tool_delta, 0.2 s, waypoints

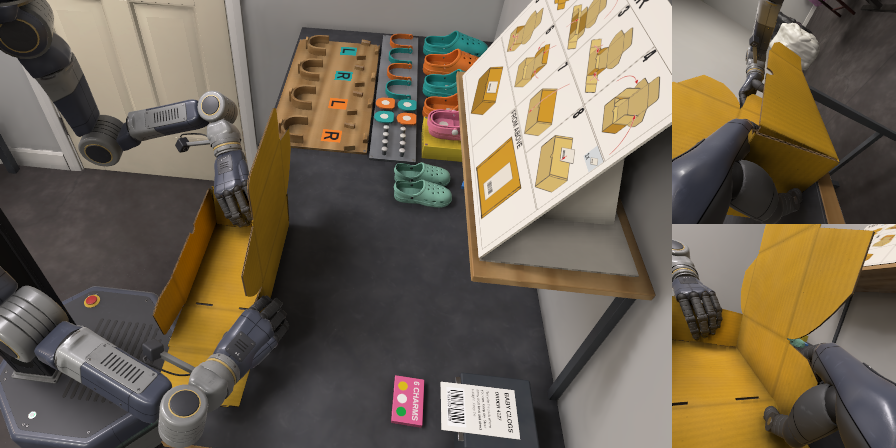R -128 814 511, 9 73 68, 61 -58 54, 41, tips 21 28 122, 20 84 125, 3 83 125, -12 76 121, -27 78 109. L -182 814 770, 38 89 -26, 6 26 96, 27, tips 15 -24 124, 21 -64 125, 4 -67 124, -13 -65 122, -28 -66 109. Base. Camera 1618, 2 73 68, 100 -2 0

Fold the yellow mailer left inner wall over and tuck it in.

R499497507501500500507t494491502i501496500m500500500r500500500l500500500 L502501508496498503483t500492499i500501500m500501500r500502499l500501500 B500500500
